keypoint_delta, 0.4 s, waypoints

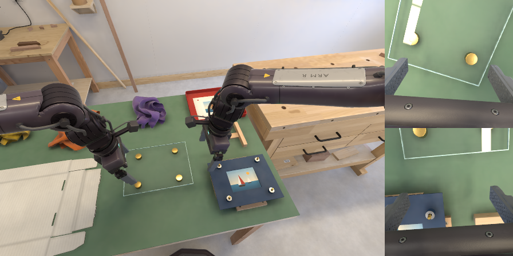R 49 522 327, -21 98 -4, -19 0 98, 110. L -205 523 280, 18 98 8, 41 0 -91, 110. Base. Head 2 50. Camera 602, 0 77 64, 100 0 0

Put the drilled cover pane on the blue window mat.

R458527508497500501499499501 L442527510481499482542499501 B500500500
